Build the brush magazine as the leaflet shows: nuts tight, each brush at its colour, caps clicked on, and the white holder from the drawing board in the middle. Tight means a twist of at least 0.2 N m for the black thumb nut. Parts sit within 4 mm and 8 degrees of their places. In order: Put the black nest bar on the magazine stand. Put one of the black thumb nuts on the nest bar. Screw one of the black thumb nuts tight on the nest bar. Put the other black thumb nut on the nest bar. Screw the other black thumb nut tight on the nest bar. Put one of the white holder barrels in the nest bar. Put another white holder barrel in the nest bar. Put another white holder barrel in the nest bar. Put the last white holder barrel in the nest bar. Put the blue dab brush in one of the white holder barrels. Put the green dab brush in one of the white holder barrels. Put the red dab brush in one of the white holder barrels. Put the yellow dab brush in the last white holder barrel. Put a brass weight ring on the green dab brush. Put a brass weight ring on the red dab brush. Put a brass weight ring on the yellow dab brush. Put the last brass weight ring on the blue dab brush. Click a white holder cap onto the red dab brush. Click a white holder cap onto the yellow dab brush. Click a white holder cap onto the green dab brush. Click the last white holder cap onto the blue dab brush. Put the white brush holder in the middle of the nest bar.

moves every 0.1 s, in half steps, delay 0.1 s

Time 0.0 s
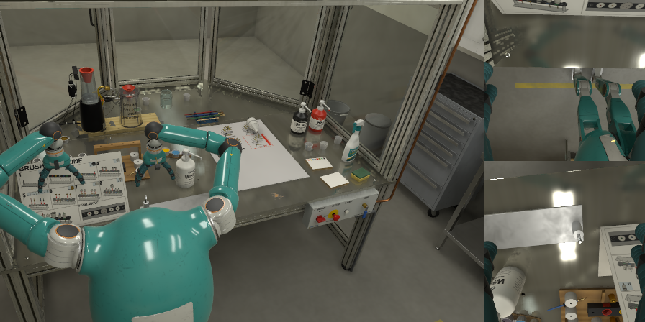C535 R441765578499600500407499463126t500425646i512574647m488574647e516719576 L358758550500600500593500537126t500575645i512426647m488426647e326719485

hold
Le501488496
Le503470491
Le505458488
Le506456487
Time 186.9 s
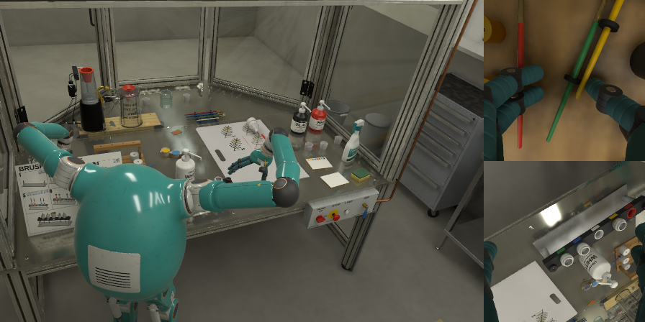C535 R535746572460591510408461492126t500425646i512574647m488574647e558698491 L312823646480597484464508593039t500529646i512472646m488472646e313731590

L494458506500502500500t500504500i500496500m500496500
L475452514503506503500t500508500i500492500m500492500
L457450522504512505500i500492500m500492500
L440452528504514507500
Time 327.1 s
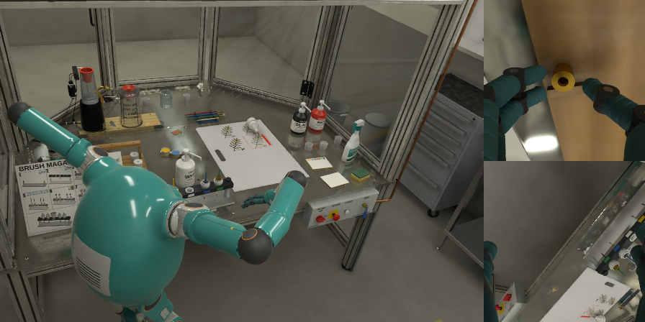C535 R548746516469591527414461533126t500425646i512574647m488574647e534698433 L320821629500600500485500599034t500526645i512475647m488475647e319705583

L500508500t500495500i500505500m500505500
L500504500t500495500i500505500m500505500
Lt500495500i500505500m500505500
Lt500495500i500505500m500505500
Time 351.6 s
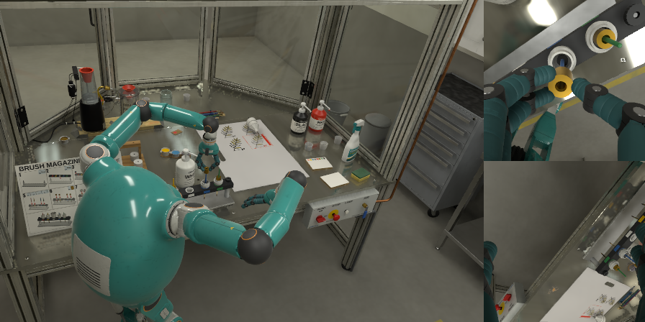C535 R548746516469591527414461533126t500425646i512574647m488574647e533698433 L494778621500600504599501485014t500515645i512484646m488484646e420716630

L500500500
hold
L500502500
L500516500
L500532500
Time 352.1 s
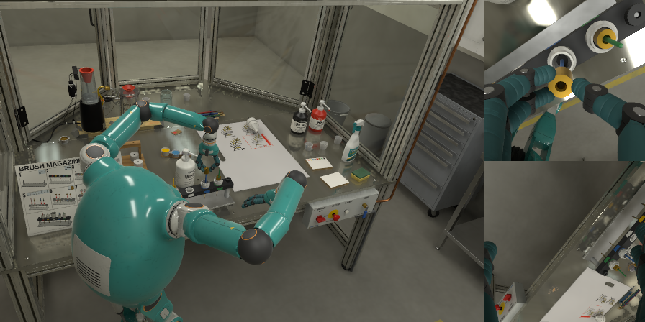C535 R548746516469591527414461533126t500425646i512574647m488574647e534698433 L494778621500600504599501485014t500515645i512484646m488484646e420716630

L497546499
L497552499
L500548500
L500538500
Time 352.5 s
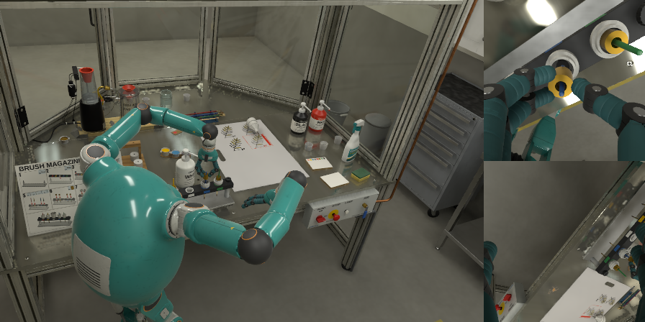C535 R548746516469591527414461533126t500425646i512574647m488574647e534698433 L493789621500600504599501485014t500515645i512484646m488484646e421723631

L500524500
L500514500
L500506500
hold
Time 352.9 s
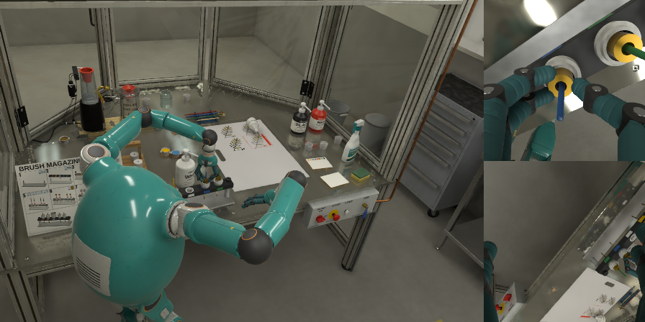C535 R548746516469591527414461533126t500425646i512574647m488574647e533698433 L494794621500600504599501485014t500515645i512484646m488484646e421725631

L500500500
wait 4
L499498498
hold
hold
L500500500
hold
Lt500497499i500502499m500503499
Lt500499500i500501500m500501500
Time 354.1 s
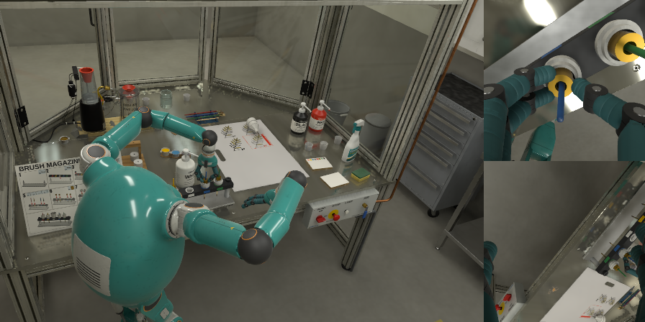C535 R548746516469591527414461533126t500425646i512574647m488574647e534698433 L493794621500600504599501485014t500515645i512484646m488484646e421725631

L500498500t500502500i500498500m500498500
Lt500503500i500497500m500497500
Lt500504500i500496500m500496500
Lt500506500i500495500m500494500
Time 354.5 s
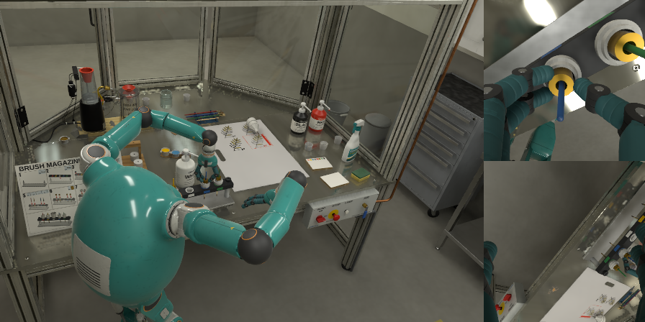C535 R548746516469591527414461533126t500425646i512574647m488574647e534698433 L494794621500600504599501485020t500518645i512481646m488481646e421725631

Lm500496500
Lt500504500i500497500
hold
L499492498
L499476498t500501500
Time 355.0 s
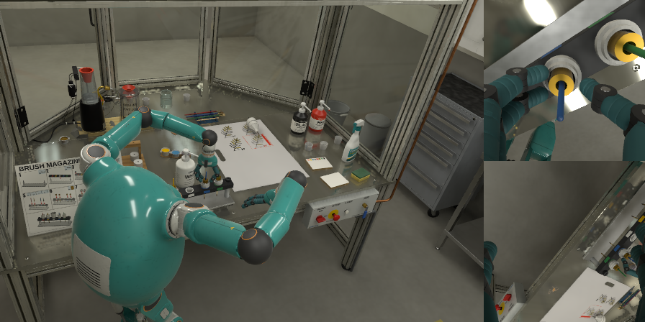C535 R548746516469591527414461533126t500425646i512574647m488574647e534698433 L493793621500600504599501485030t500524645i512477647m488477646e421724631

L501456496
L501436496
L489428497t500509500i500491500m500491500
L470430505498504501500t500516500i500484500m500484500
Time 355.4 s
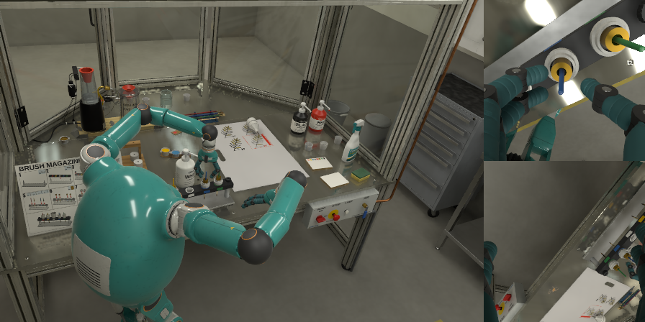C535 R548746516469591527414461533126t500425646i512574647m488574647e533698433 L493782620500600505599501485031t500525645i512477647m488477646e419718631

L446438515499506503500
L425442522499508503500t500509500
L414448525499510503500m500496500
L410456529499510503500e410472508
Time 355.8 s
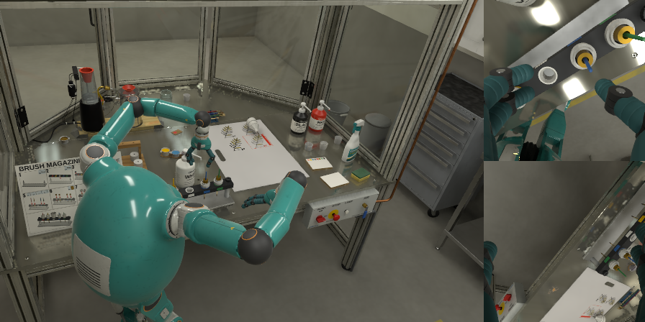C535 R549746516469591527414461533126t500425646i512574647m488574647e534698433 L480769623499600504598501480060t500540645i512462647m488462646e404711634

L412472532499508503500
L415494536499508503500
L418520541496508501500
L420542546496506501500
